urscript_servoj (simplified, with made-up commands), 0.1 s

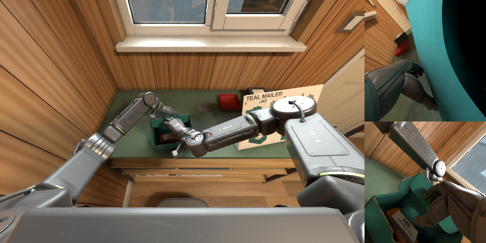R joints 76 25 -117 118 -11 -59 101, 449 57 141, 38 27 -88, 71 53 47, 47, tips 12 10 104, 18 69 105, 3 69 105, -10 67 102, -21 70 92. L joints 45 19 -46 64 72 -69 -51, 559 69 57, -9 0 -100, -26 97 2, 79, tips 13 6 105, 18 -85 106, 4 -85 106, -10 -85 102, -24 -85 87. Torso joints 755. Base. Head 0 54. Camera 127 0 656, 59 0 -81, 0 -100 0
right: servoj([1.3273, 0.4413, -2.0434, 2.0628, -0.1981, -1.0346, 1.7577])
right: rq_move(108)
right: set_thumb([0.012, 0.010, 0.104])
right: set_index([0.018, 0.069, 0.105])
right: set_middle([0.003, 0.069, 0.105])
right: set_ring([-0.010, 0.067, 0.102])
right: set_little([-0.021, 0.070, 0.092])
left: servoj([0.7777, 0.3258, -0.8043, 1.1223, 1.2544, -1.2042, -0.8861])
left: rq_move(6)
left: set_thumb([0.013, 0.006, 0.105])
left: set_index([0.018, -0.085, 0.106])
left: set_middle([0.004, -0.085, 0.106])
left: set_ring([-0.010, -0.085, 0.102])
left: set_little([-0.024, -0.085, 0.087])
set_torso([0.755])
set_base([0.000, 0.000, 0.0000])
set_head([-0.0015, 0.9414])

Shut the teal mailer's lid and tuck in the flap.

right: servoj([1.4125, 0.3916, -2.0494, 2.0090, 0.0617, -0.9651, 1.6876])
right: set_thumb([0.013, 0.009, 0.105])
right: set_ring([-0.011, 0.069, 0.102])
right: set_little([-0.024, 0.072, 0.091])
left: servoj([0.7577, 0.3368, -0.8017, 1.1514, 1.2455, -1.1803, -0.8761])
left: rq_move(13)
left: set_thumb([0.018, 0.004, 0.106])
left: set_index([0.020, -0.085, 0.106])
left: set_middle([0.004, -0.085, 0.105])
left: set_little([-0.023, -0.085, 0.088])
set_head([0.0001, 0.9407])
